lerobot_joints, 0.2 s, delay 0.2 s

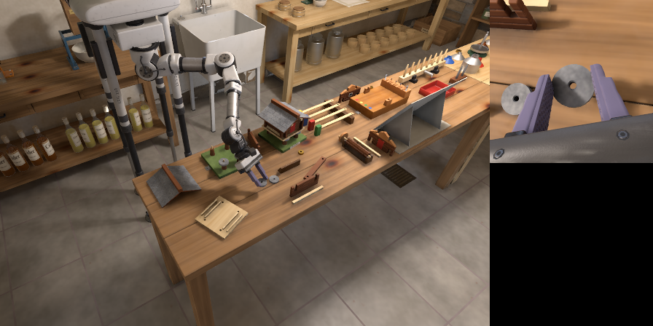R joints -57 96 113 93 134 47 -81, 909 183 884, 67 23 -71, 33 -94 1, 39. Torso joints 674. Base. Camera 1656 -376 1873, -61 39 -69, 54 84 0
{"j1.pos": -57.1, "j2.pos": 96.2, "j3.pos": 112.9, "j4.pos": 92.7, "j5.pos": 133.8, "j6.pos": 47.4, "j7.pos": -80.9, "grip.pos": 36, "t1.pos": 674.1, "forward.pos": 0.0, "left.pos": 0.0, "turn_left.pos": 0.0}

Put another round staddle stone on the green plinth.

{"j1.pos": -61.0, "j2.pos": 102.2, "j3.pos": 108.9, "j4.pos": 109.1, "j5.pos": 132.9, "j6.pos": 68.4, "j7.pos": -99.7, "grip.pos": 28, "t1.pos": 673.9, "forward.pos": 0.0, "left.pos": -0.2, "turn_left.pos": 0.0}
